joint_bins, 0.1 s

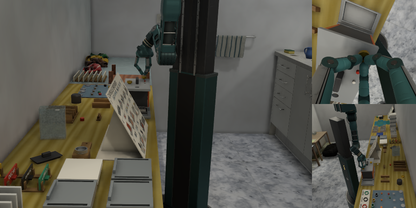R joints 129 7 111 39 -101 121, -83 -311 198, 0 0 -100, -55 83 0, 4, tips 0 -13 150, 8 5 149, -8 5 149. Torso joints 837. Base. Camera 1470 1143 620, -72 -63 -27, -66 75 3

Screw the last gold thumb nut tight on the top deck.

129 131 123 133 118 113 10 128 124 130 132 130 132 124 131 132 128 128 128 128
